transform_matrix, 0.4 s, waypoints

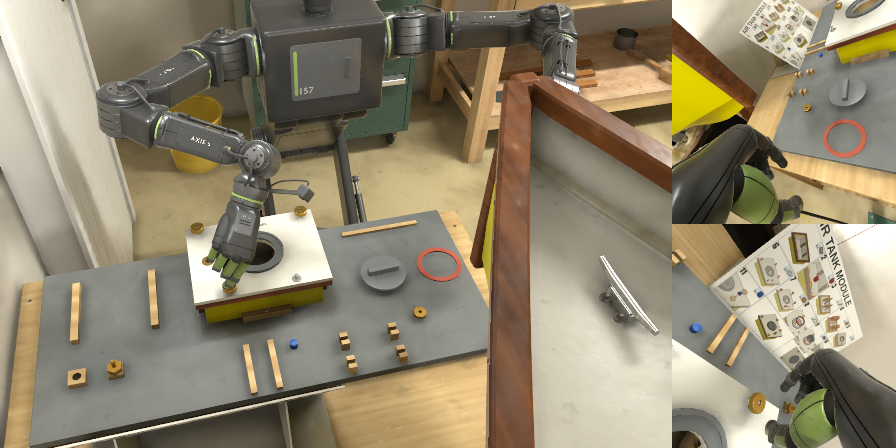R 539 -295 169, -8 -42 -90, 98 -19 0, 23, tips 15 20 124, 15 73 125, 7 44 74, -10 41 66, -21 39 60. L 497 295 191, 1 0 -100, -68 73 -1, 22, tips 15 -21 124, 15 -73 125, 7 -43 74, -10 -40 66, -21 -39 60. Base. Camera 1373 -309 1095, -69 18 -70, 25 97 1
right matrix: 0.170 0.982 -0.081 0.539 0.886 -0.189 -0.423 -0.295 -0.431 0.000 -0.902 0.169; gripper: 0.023; thumb: 0.015 0.020 0.124; index: 0.015 0.073 0.125; middle: 0.007 0.044 0.074; ring: -0.010 0.041 0.066; little: -0.021 0.039 0.060
left matrix: -0.729 -0.685 0.008 0.497 -0.685 0.729 -0.003 0.295 -0.004 -0.007 -1.000 0.191; gripper: 0.022; thumb: 0.015 -0.021 0.124; index: 0.015 -0.073 0.125; middle: 0.007 -0.043 0.074; ring: -0.010 -0.040 0.066; little: -0.021 -0.039 0.060
base: 0.000 0.000 0.000

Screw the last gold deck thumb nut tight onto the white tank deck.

right matrix: -0.068 0.998 0.016 0.606 0.966 0.069 -0.248 -0.172 -0.248 -0.001 -0.969 0.138; index: 0.015 0.073 0.126; middle: 0.006 0.044 0.074; ring: -0.010 0.041 0.065
left matrix: -0.729 -0.685 0.008 0.498 -0.685 0.729 -0.002 0.296 -0.005 -0.007 -1.000 0.191; gripper: 0.023; thumb: 0.015 -0.020 0.124; ring: -0.010 -0.041 0.065
